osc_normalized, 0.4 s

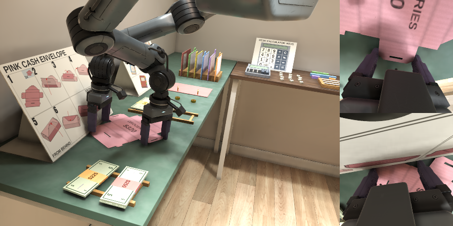R 504 42 23, 4 3 -100, 42 -91 -1, 94. L 302 -36 14, 4 3 -100, -15 -99 -4, 79. Base. Camera -310 694 489, 56 -74 -37, -77 -63 9

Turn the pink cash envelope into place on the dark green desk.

[0.000, 0.000, 0.000, 0.000, 0.000, 0.000, -1.00, -0.045, -0.022, 0.003, 0.000, 0.000, 0.000, -0.50, 0.000, 0.000, 0.000]
